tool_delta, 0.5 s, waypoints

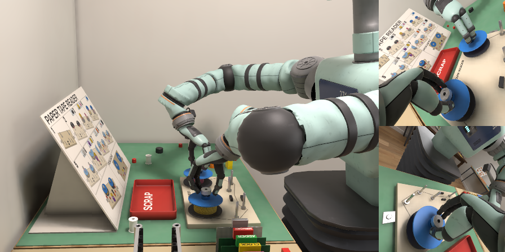R 38 365 993, 0 100 -1, 70 -1 -71, 28, tips 12 19 104, 18 59 105, 4 59 105. L 53 364 823, 1 100 0, 90 0 -43, 28, tips 13 -19 104, 18 -60 105, 4 -59 105. Base. Camera 438, 1 25 97, 100 -3 0

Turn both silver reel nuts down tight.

R500500500501500538476t505538484i498476491m500487496 L500500500500498538475t503466486i499524491m500514495 B500500500
